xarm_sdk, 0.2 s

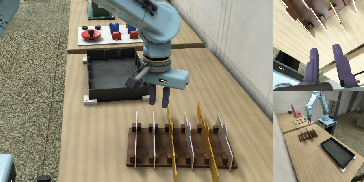R 551 197 199, -1 -1 -100, 86 -51 0, 22. Base. Camera 412 -515 635, 11 86 -49, 99 -13 1
arm.set_servo_cartesian([550.7, 197.4, 199.3, -179.9, 0.5, 59.3])
arm.set_gripper_position(262)
base.move(0.0, 0.0, 0.0)

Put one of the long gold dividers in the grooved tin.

arm.set_servo_cartesian([569.2, 216.7, 180.3, -179.9, 0.5, 68.3])
